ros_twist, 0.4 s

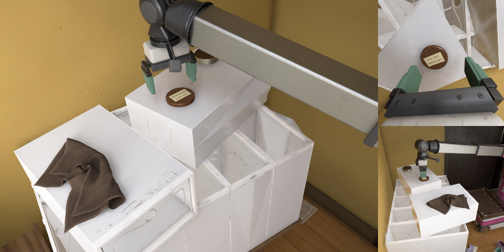R 1071 340 1002, -1 0 -100, 23 97 0, 94. Camera 451 713 1461, 64 -42 -64, -61 -79 -8

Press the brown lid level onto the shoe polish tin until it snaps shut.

twist: {linear: {x: 0.009, y: -0.004, z: -0.006}, angular: {x: 0.00, y: 0.00, z: 0.00}}
gripper: {position: 0.094}
